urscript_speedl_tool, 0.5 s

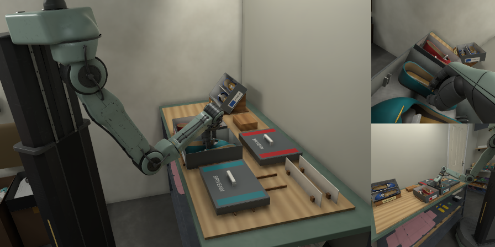R 58 710 1276, 2 100 1, -7 -1 100, 4, tips 20 43 148, 31 66 150, 8 66 150, -14 51 67. Base. Camera 767, -3 41 91, 100 7 0

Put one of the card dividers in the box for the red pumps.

speedl(in_tool([-0.073, -0.068, -0.113, -0.02, 0.00, 0.31]), a=5)
rq_move(232)
set_thumb([0.000, 0.001, 0.000])
set_index([0.000, 0.008, 0.000])
set_middle([0.000, 0.005, 0.000])
set_ring([0.000, -0.005, 0.014])
set_base([0.000, 0.000, 0.000])
